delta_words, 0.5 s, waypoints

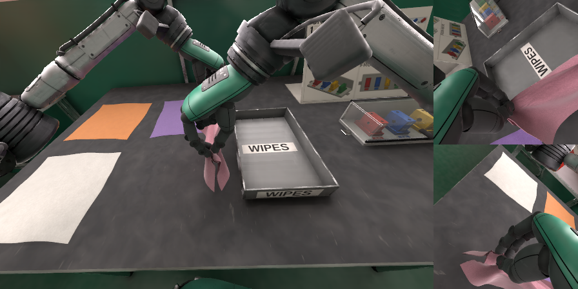R -22 194 180, -1 100 0, -100 -1 -1, 0, tips 15 42 123, 23 54 125, 6 53 124, -10 43 56, -22 42 51. L -27 195 376, -1 100 -1, -100 -1 -1, 0, tips 21 -54 119, 16 -62 126, 5 -41 118, -10 -43 56, -22 -42 51. Base. Head 12 28. Camera 339, -5 72 70, 100 7 0

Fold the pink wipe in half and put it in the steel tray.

R right 42 down 14 away 22 tipaway 0t502517493i498493497m499493496r499500500l501499500 L right 43 down 14 away 22 cw 1t499479487i503524490m499503498r500500500l500500500 B500500500
